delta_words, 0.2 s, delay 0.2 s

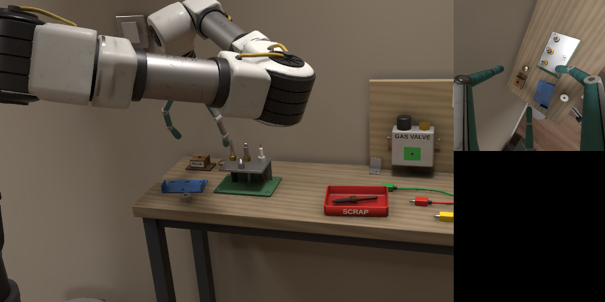R -91 451 1294, 14 89 43, -42 45 -79, 129, tips 0 -71 199, 62 36 199, -62 35 199. Base. Camera 597, -4 37 93, 100 10 0

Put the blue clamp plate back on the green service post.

R left 48 down 37 away 7 tipaway 16 ccw 15 tipright 9 open 1t500500500i501500500m500500500 B500500500
